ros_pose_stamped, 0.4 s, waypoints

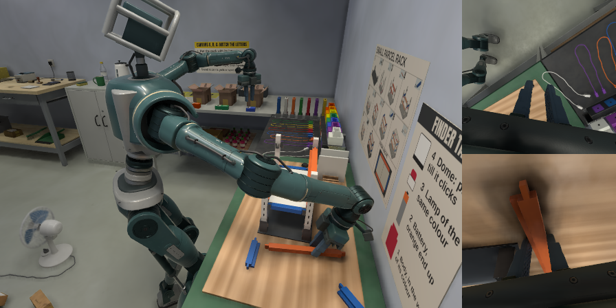R 394 -507 27, -36 23 -91, -54 -84 0, 26. L 550 228 302, 1 0 -100, 100 5 1, 21. Base. Camera -61 -939 645, 35 82 -45, 91 -41 -3
right_pose: {position: {x: 0.3942, y: -0.5068, z: 0.0270}, orientation: {x: -0.937, y: 0.272, z: 0.208, w: 0.061}}
right_gripper: {position: 0.0258}
left_pose: {position: {x: 0.5500, y: 0.2280, z: 0.3022}, orientation: {x: 0.690, y: 0.724, z: 0.003, w: 0.001}}
left_gripper: {position: 0.0210}
base: {forward: 0.0000, left: 0.0000, turn_left: 0.000}

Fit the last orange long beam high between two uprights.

right_pose: {position: {x: 0.3279, y: -0.5023, z: 0.1643}, orientation: {x: -0.879, y: 0.424, z: 0.196, w: 0.095}}
right_gripper: {position: 0.0009}
left_pose: {position: {x: 0.5498, y: 0.2281, z: 0.3022}, orientation: {x: 0.690, y: 0.724, z: 0.003, w: 0.001}}
